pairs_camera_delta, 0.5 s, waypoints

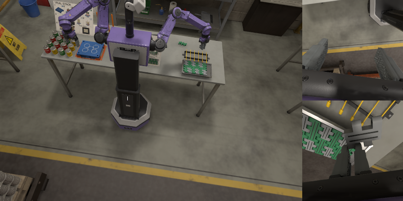R 509 -519 1875, 5 65 76, 82 -46 34, 13. L -651 -477 1582, -7 50 86, 91 39 -15, 94. Base. Camera 1525, 7 -50 -86

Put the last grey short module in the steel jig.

R: position x=+80 y=+131 z=+16 rotation rx=+2.3 ry=-17.9 rz=-31.3 grip=-13 | L: position x=+0 y=+0 z=+0 | base forward=+0 left=+0 turn_left=+0.0
